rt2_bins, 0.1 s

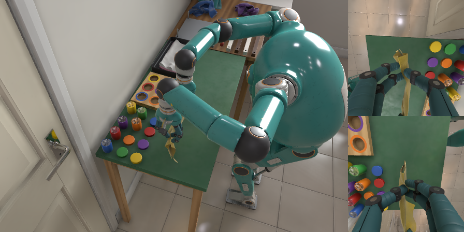R 392 264 163, -1 0 -100, -100 -1 1, 0, tips 0 -5 141, 12 5 143, -12 3 144. L 397 419 163, -1 0 -100, 100 0 -1, 1, tips 0 4 142, 12 -21 146, -12 -8 146. Base. Camera 181 1010 1009, 21 -62 -76, -94 -33 1

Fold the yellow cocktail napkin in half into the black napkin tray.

0 128 128 128 128 128 128 255 128 128 128 128 128 128 128 128 128 128 128 128 128 128 128 251 128 128 128 128 128 128 128 128 128 128 128 128
